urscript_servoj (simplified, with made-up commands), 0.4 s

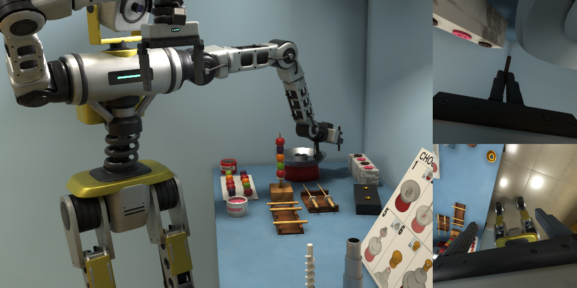R joints 124 15 -88 95 -56 97 -97, 342 0 458, 0 0 -100, 0 -100 0, 110. L joints -10 96 -85 74 14 -45 -1, -6 832 123, -19 90 -39, -98 -21 0, 7. Torso joints 460. Base. Camera 1277 -470 586, -83 50 -25, 53 85 -5
right: servoj([2.1665, 0.2622, -1.5300, 1.6629, -0.9757, 1.6988, -1.6880])
right: rq_move(0)
left: servoj([-0.1759, 1.6757, -1.4760, 1.2985, 0.2377, -0.7847, -0.0109])
left: rq_move(238)
set_torso([0.460])
set_base([0.000, 0.000, 0.0000])

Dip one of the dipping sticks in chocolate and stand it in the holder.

right: servoj([2.1666, 0.2610, -1.5301, 1.6617, -0.9757, 1.6990, -1.6882])
left: servoj([-0.1690, 1.6630, -1.4632, 1.2632, 0.2537, -0.7656, -0.0453])
left: rq_move(237)
set_base([0.000, 0.000, -0.0001])
